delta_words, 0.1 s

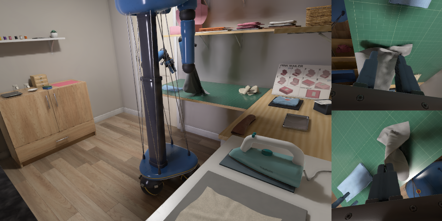R 216 239 1863, 33 87 38, 30 29 -91, 2. L 64 353 2032, 44 89 -13, 63 -21 74, 32. Base. Camera 1380, -2 36 93, 100 6 0

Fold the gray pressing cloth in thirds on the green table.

R right 0 open 3 L down 1 B500500500
